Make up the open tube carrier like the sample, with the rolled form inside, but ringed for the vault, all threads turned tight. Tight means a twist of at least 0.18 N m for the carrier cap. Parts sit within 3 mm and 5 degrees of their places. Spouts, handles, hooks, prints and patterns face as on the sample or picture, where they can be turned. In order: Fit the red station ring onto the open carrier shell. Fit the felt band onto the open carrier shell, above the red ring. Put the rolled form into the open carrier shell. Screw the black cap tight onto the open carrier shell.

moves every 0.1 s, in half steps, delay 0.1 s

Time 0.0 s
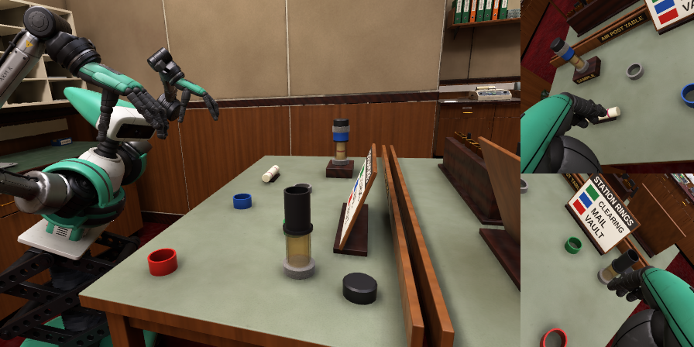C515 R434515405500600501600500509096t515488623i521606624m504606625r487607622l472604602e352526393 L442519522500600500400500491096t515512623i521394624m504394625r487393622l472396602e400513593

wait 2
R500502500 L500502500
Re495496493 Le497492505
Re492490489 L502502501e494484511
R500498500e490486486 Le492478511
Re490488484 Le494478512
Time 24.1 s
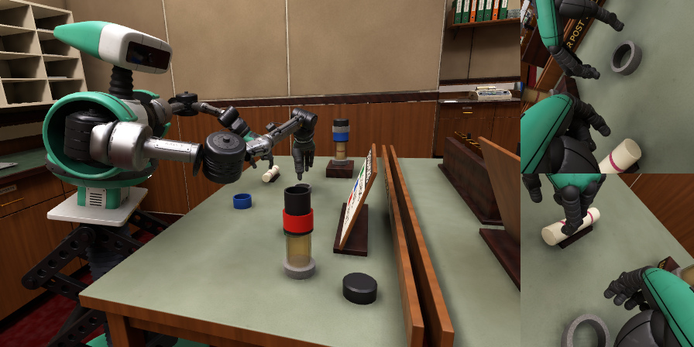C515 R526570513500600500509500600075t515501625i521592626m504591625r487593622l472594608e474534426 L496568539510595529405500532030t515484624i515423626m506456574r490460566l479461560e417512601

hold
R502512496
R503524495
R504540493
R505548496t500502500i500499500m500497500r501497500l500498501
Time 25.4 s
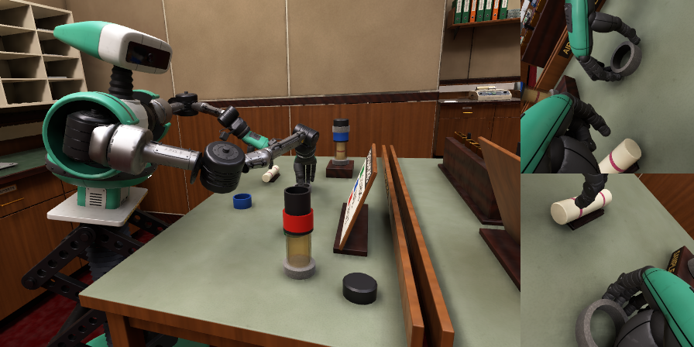C515 R527582512500600500508500600060t515510625i521584626m504586625r488582622l472584609e472540426 L496568539510595529405500532030t515484624i515423626m506456574r490460566l479461560e417512601

R500484500500502500500i500495500m499495499r500498500l500497500
R500466496500504500500e506482489
R499440481500506500500t501507499e509474471
R495422461500506500500e506472454
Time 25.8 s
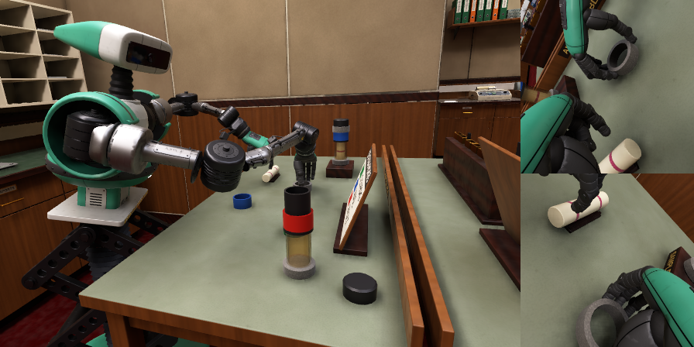C515 R527579512500600500510500600058t515511625i521584625m504585625r488580622l472581609e473538425 L496568539510595529405500532030t515484624i515423626m506456574r490460566l479461560e417512601

R489428434500508500500e500482430
R487440412500508500500e493488413
R486452398500508500500e485494407
R487456396499508502500e479494410
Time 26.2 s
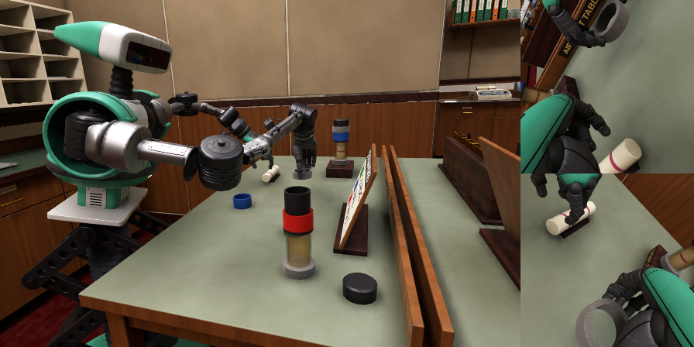C515 R525565499501600500515500599058t516511624i521584625m503585625r488580622l472581609e473534411 L496568539510595529405500532030t515484624i515423626m506456574r490460566l479461560e417512601

R486458398499508502500e474492416
R484460397499508502500e470490419
R485458395499508502500e465486421
R485458395499508502500
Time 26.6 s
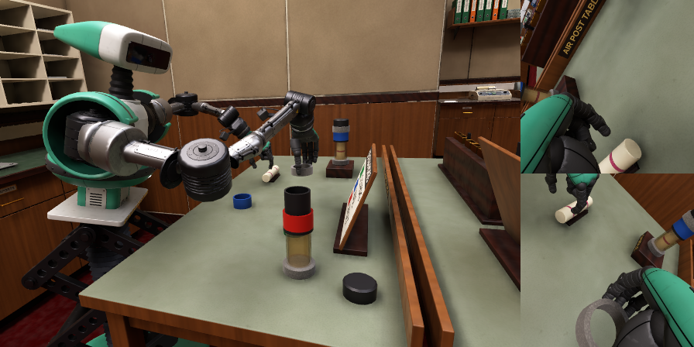C515 R522555477501600500521500598058t516511624i521584625m503585625r488580622l472581609e468532392 L496568539510595529405500532030t515484624i515423626m506456574r490460566l479461560e417512601

R485458395499508502500t499508500m501496500
R484460397501508503500
R484460397500508500500
R485458395500508500500
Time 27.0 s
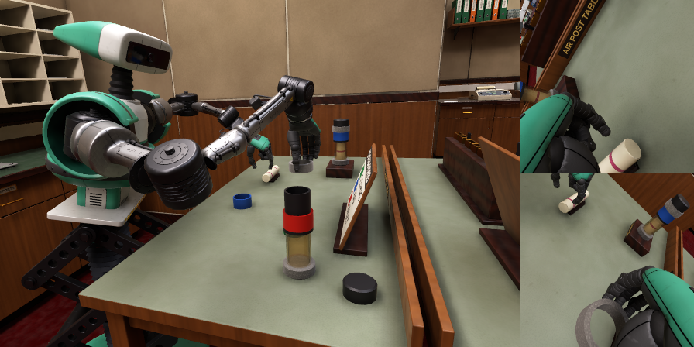C515 R519547455500600500527500596058t515511624i521584625m504585625r488580622l472581609e459529377 L496568539510595529405500532030t515484624i515423626m506456574r490460566l479461560e417512601

R485458395499508502500
R484458397499508502500e455478456
R484460397499506502500e451474456
R485462395500508500500
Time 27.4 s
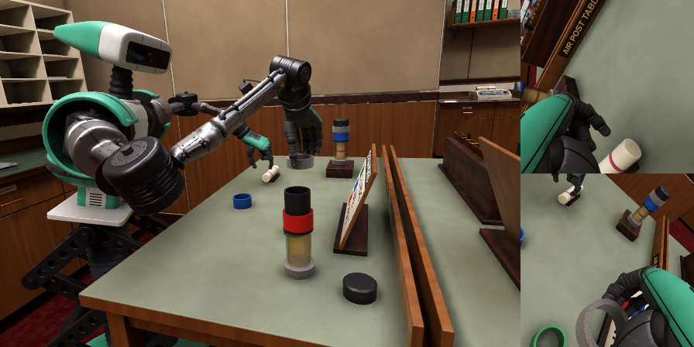C515 R516538433500600500533500594058t515511625i521584625m504585625r488580622l472581609e449526366 L496568539510595529405500532030t515484624i515423626m506456574r490460566l479461560e417512601

R483470394499508502500
R484480392499508502500
R485492395499508502500
R485498404500506500500
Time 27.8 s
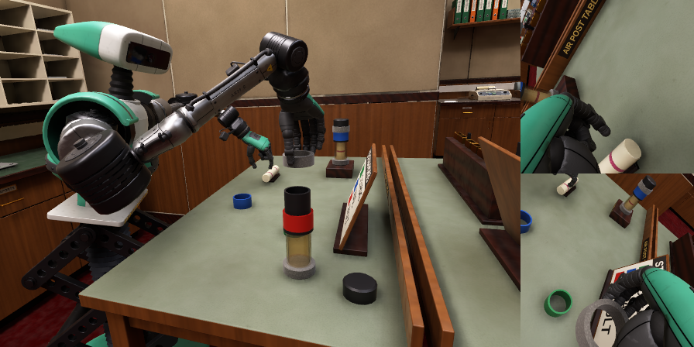C515 R513531410500600500538500592058t515511625i521584625m504585625r488580622l472581609e438522358 L496568539510595529405500532030t515484624i515423626m506456574r490460566l479461560e417512601

R488500428500504500500
R493502453
R498502478497502501500
R498500495t501508500
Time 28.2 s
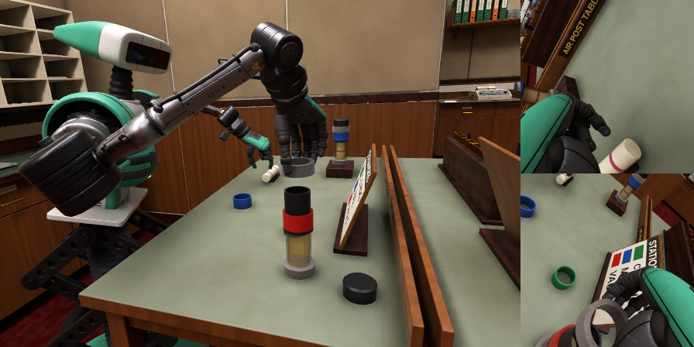C515 R510531394500600501541499591058t515511625i521584625m504585625r488580622l472581609e431520354 L496568539510595529405500532030t515484624i515423626m506456574r490460566l479461560e417512601

hold
hold
R498512499t501510499i499495500
R498526499t501517498i499491499m500494499
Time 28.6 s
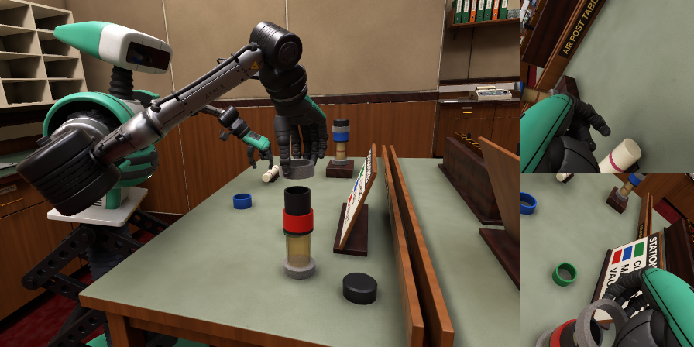C515 R510532393500600499542501591058t515511625i521584625m504585625r488580622l472581609e431520354 L496568539510595529405500532030t515484624i515423626m506456574r490460566l479461560e417512601

R498532499t501520497i499490499m500493499
R499532497t501521497i500488499m500491499r500498500l500499500
R498530499
R500530500r500497500
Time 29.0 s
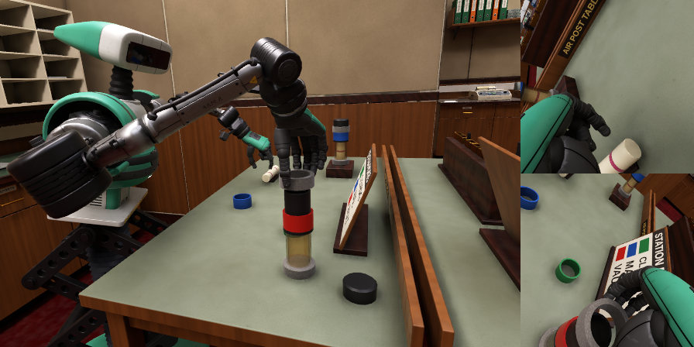C515 R510538393500600499542500591057t516512625i521583625m504585625r487579622l472581609e428520353 L496568539510595529405500532030t515484624i515423626m506456574r490460566l479461560e417512601

R500532500
R500538500
R500542500
R500540500
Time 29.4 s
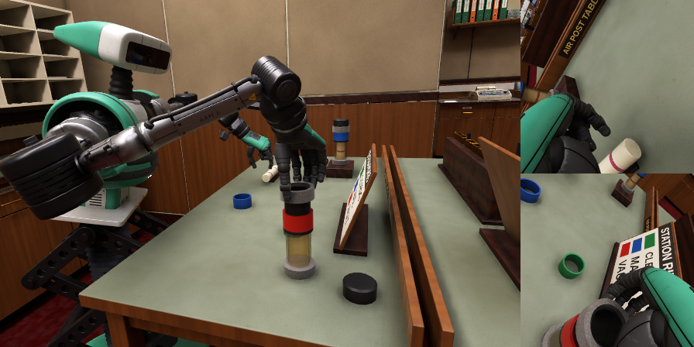C515 R510544393500600500542500591057t516512625i521583625m504585625r487578622l472580609e425521352 L495568539510595529405500532030t515484624i515423626m506456574r490460566l479461560e417512601

R500534500
R500526500
R499518502
hold
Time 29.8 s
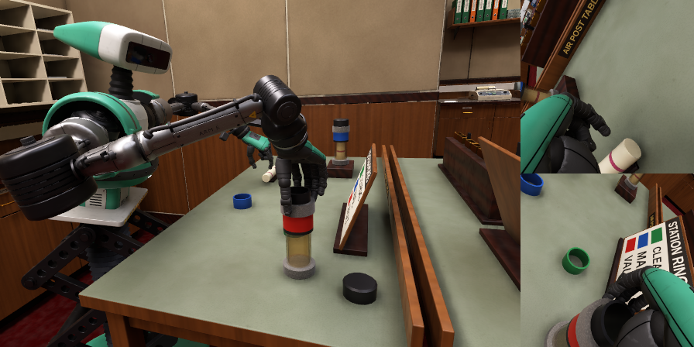C515 R510550393500600500542500591057t516512624i521583625m504584625r487578622l472580609e424521352 L495568539510595529405500532030t515484624i515423626m506456574r490460566l479461560e417512601

R500512500
hold
Rt500516498i500492499m500494499
R500508500t500505500i500497500m500498500r500499500 L507510499
R500506500t500499500i500501500m500501500r500501500l500501500 L511522501
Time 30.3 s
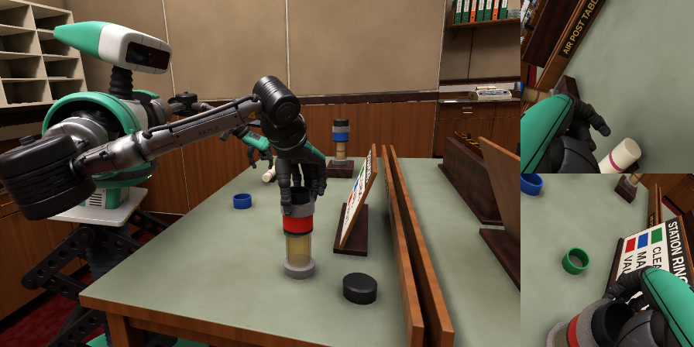C515 R510550393501600500543500590057t515511624i521583625m504584625r487578622l472580609e424521352 L495568539510595529405500532030t515484624i515423626m506456574r490460566l479461560e417512601

R500502500t500499500i500502500m500501500r500502500l500502500 L513536505
R500496500t500499500i500502500m500502500r500503500l500503500 L514542507t500497500i499503500
R500480500t500498500i500502500m500503500r500503500l500503500 L509540509t500495500i499505500
R500464500t500494500i500505500m500506500r500507500l500507500 L504528509t500495500i500506500
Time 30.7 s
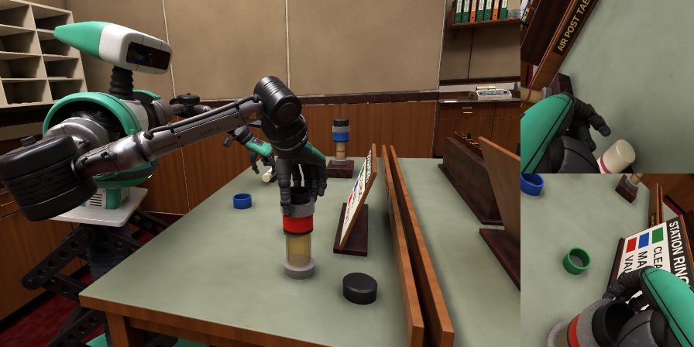C515 R510550393500600500542500591061t515509624i521585625m504586625r487580622l472582609e424521352 L498575540510595529405500532029t515484624i515423626m506456574r490460566l479461560e419514600

R498444499t500493500i500507500m500506500r500512500l501509499 L502514505t500495500i500506500
R500430496m500503500 Lt500496500i500506500
R507440479500504500500e521490507 Lt500496500i500506500
R512460455500508500500t500502500i499498500m500497500r500499500e513492505 L498500499t500496500i500504500
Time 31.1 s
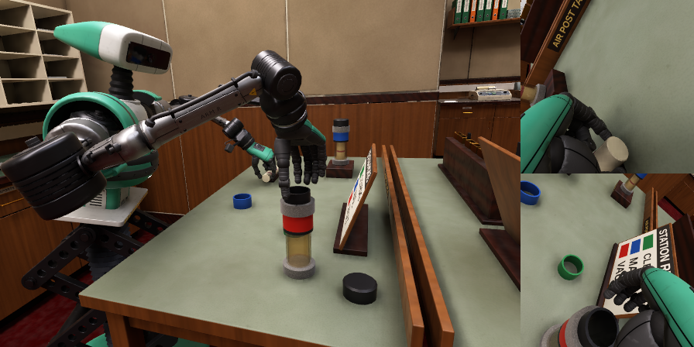C515 R510539392500600500542500591074t515503624i522591625m504592625r487591622l473591608e427521353 L499579541510595529405500532020t515478624i515430626m506456574r490460566l479461560e419515600

R519480429500514500500t500506500i499496500m500499500e512496504 Lt500496500i500501500
R525494409499518502500t500502500i500498500m500498500r500499500e509500505 Li501506499
R529500398500518500500r500499500 Lt501493498i502511497m500501498r500500498l500500498
R529500393500518500500 Lt501489497i502516496m500500497r500500497l501500497
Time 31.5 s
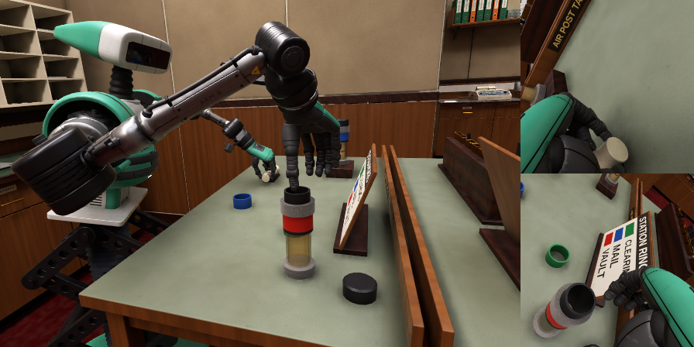C515 R514534378500600500551500586069t515506624i521589625m504590625r487591622l473592608e430519354 L499579541510595529405500532016t515475625i515432626m506456574r490460566l479461560e419515600

R529500393500520500500 Lt502488497m500500497r500500497
R530500394500520500500 L500498500499500502500t502487497m500500497r500500497l501499497
R530500396500520500500 L500484500496500503500m500500497r500500497
R527500406500518500500 L501466498492498503500m500500497r500500497l500500498
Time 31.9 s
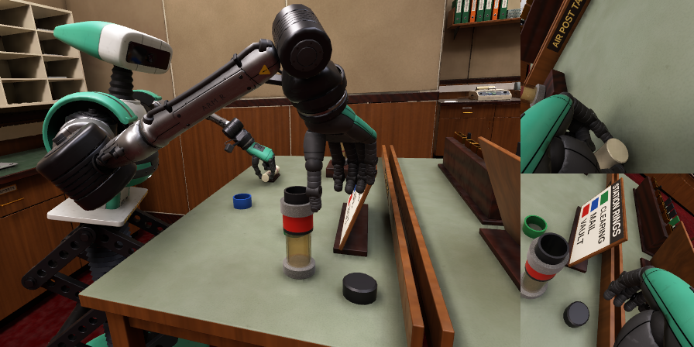C515 R521534355500600501563499578070t515505624i521589625m504589625r487590622l473592608e437519357 L499579541510595529405500532014t515475624i515435625m507456571r490460563l479461557e419515600

R520500431497512501500 L503440486482498504500t501487497m500500497r500500497l500500498
R513500457497508501500 L505420469476498508500e497476501
R507498479 L507420443473498508500m500500497r500499497l500499498e522470489
L508432421473496508500e539472482
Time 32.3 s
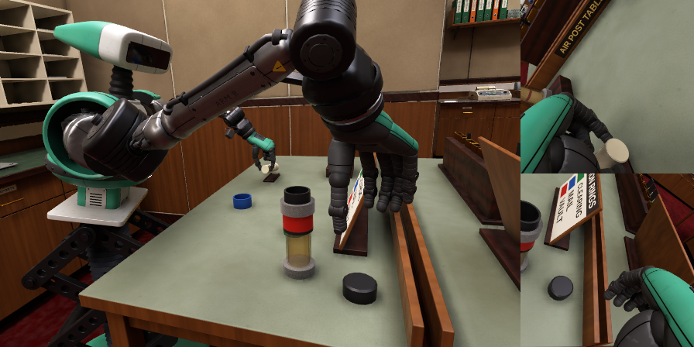C515 R526533340500600501570499571070t515505624i521589625m504589625r487590622l473592608e448511365 L499568537506598518405500531014t515475624i515435625m507456567r490460559l479460554e417512601

R501500498 L510444408473498508500m500500497l500499498e550474474
L511448406474498507500r499499498e548474473
L509450405472498506500
L508448407471496508500m500499499r500499499l500499499
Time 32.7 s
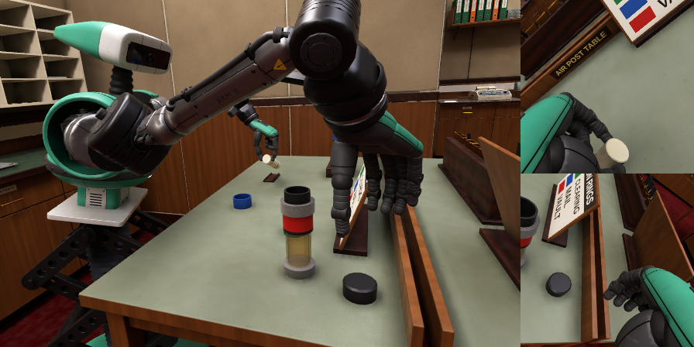C515 R526533338500600500571500571070t515505624i521589625m504589625r487590622l473592608e449510366 L501555518500600498404501529014t515475624i515435625m507456564r490459557l478459552e427506596

L508452407471496508500
L509450405471498508500
L509450405471498508500e544484460
L509450405471496508500e538480461
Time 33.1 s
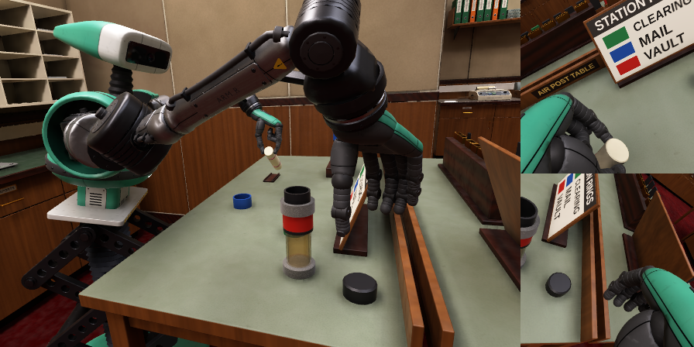C515 R526533339500600500571500571070t515505624i521589625m504589625r487590622l473592608e449510366 L503544497495597477404501527015t515475624i515435625m507455563r490458556l478458551e437503588

L509450405470496505500
L508450407470498505500
L508452407471498508500
L509452405471498508500e538496450
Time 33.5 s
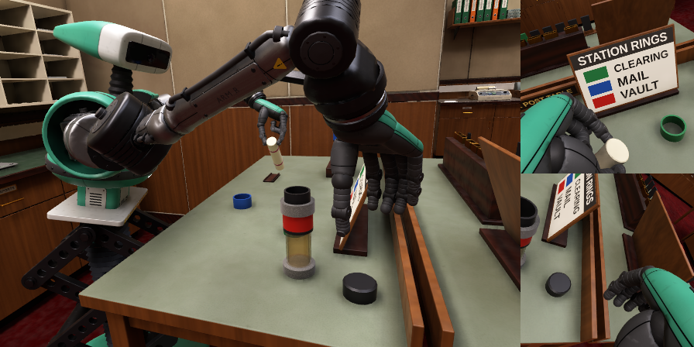C515 R526533339500600500571500571070t515505624i521589625m504589625r487590622l473592608e449510366 L504533476491590457403502525015t515475624i515435625m507455563r490458556l478458551e446501579

L509452405471496508500e534494448
L509452405472496506500e531492444
L507450404470498505500e531496441
L506454406469498507500e529500441
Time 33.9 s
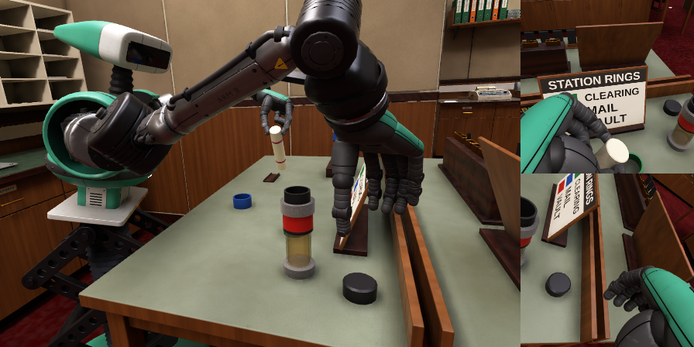C515 R526533339500600500571500571070t515505624i521589625m504589625r487590622l473592608e449510366 L506522454487578439403501523015t515475624i515435625m507455563r490458556l478458551e454499567

R500500500 L509456405471496508500e527500435
L510452404472496506500e523494431
L507454404472496506500
L506456402472496506500
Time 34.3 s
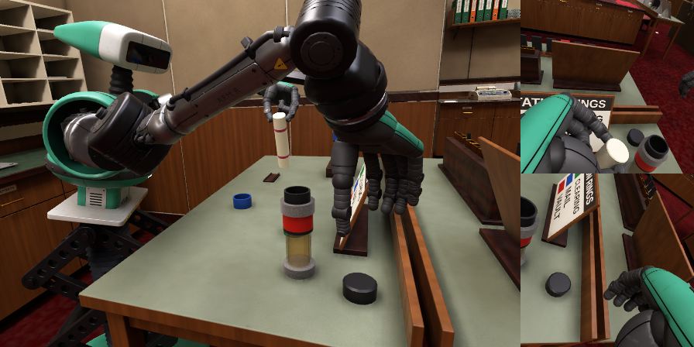C515 R526533339500600500571500571070t515505624i521589625m504589625r487590622l473592608e449510366 L508512433484563424402500521015t515475624i515435625m507455563r490458556l478458551e460499553

L507468400472496506500
L509478396470496505500e511512418
L509492396473496504500e506514415
L509502405476498503500e498504422
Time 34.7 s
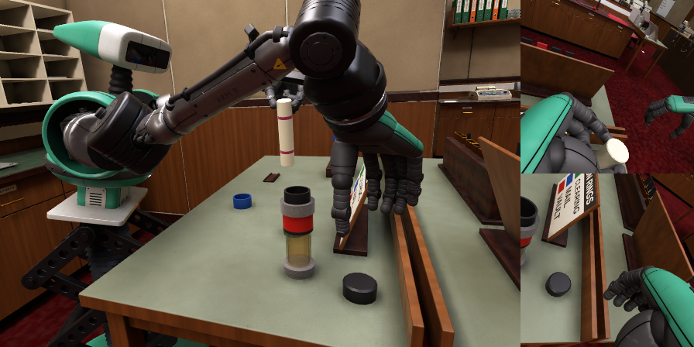C515 R526533339500600500571500571070t515505624i521589625m504589625r487590622l473592608e449510366 L510504411483545412402499519015t515475624i515435625m507455563r490458556l478458551e463500535

L506504429480498503500e494498438
L503504456486496502500e496502460
L503502481
hold
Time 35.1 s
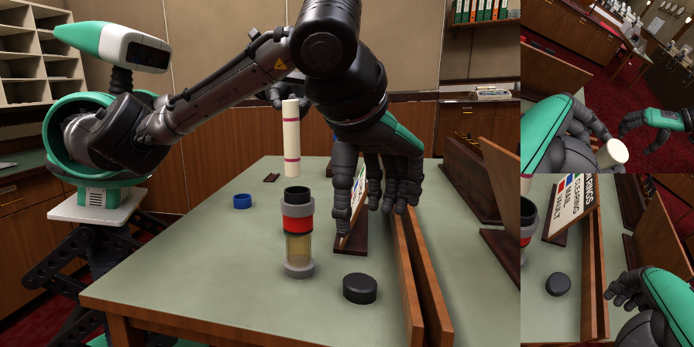C515 R526533338500600500571500571070t515505624i521589625m504589625r487590622l473592608e449510366 L511504395483531407402499518015t515475624i515435625m507455563r490458556l478458551e463501522

hold
hold
L501506498
L505514496502500501500
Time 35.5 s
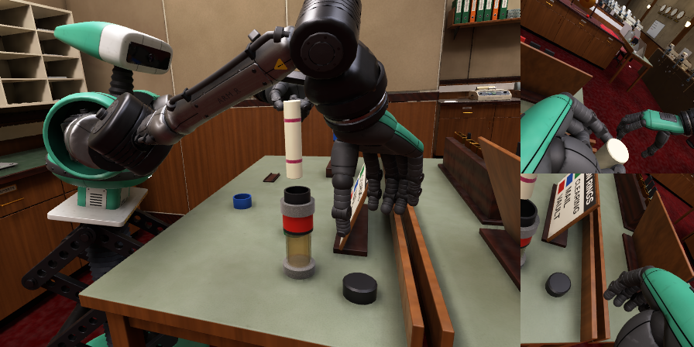C515 R526533339500600500571500571070t515505624i521589625m504589625r487590622l473592608e449510366 L511504394484531406401500517015t515475624i515435625m507455563r490458556l478458551e463502521

L507522495
L505526494
L505530496
L501534498
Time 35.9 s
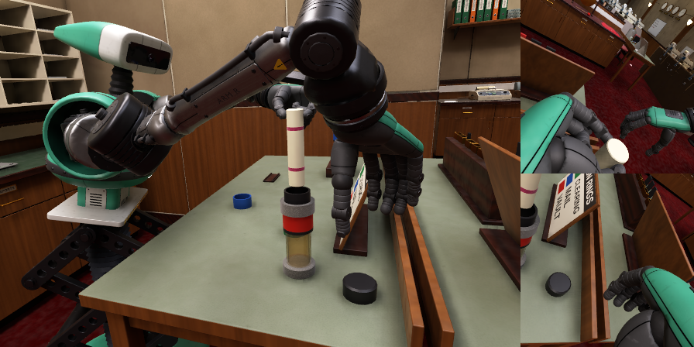C515 R526533338500600500571500571070t515505624i521589625m504589625r487590622l473592608e449510366 L512508393483531406401499517015t515475624i515435625m507455563r490458556l478458551e463504519

L499548502
L499560502e504530505
L499574502
L496582498
